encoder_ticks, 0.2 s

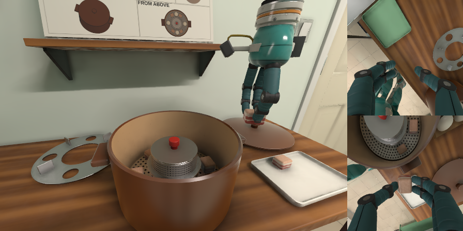R joints 94 76 -83 114 99 -80 85, 416 -249 178, 0 0 -100, 89 -46 0, 25, tips 0 -22 145, 12 21 147, -12 20 147. L joints 74 87 -57 117 -81 89 12, 391 322 206, 1 -1 -100, 80 -60 1, 39, tips 0 29 146, 12 -28 146, -12 -28 146. Torso joints 482. Base. Head -14 22. Camera 198 -23 275, 90 -23 -37, -24 -97 0
3118,2913,1106,3349,3171,1138,3015,25,0,-22,145,12,21,147,-12,20,147,2889,3039,1399,3381,1123,3065,2179,39,0,29,146,12,-28,146,-12,-28,146,482,0,0,2048,1888,2298

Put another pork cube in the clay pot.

3166,2825,1093,3349,3186,1136,3266,11,0,-14,143,12,16,145,-12,14,145,2889,3039,1399,3380,1123,3065,2178,40,0,29,146,12,-28,146,-12,-28,146,482,0,0,2048,1889,2298
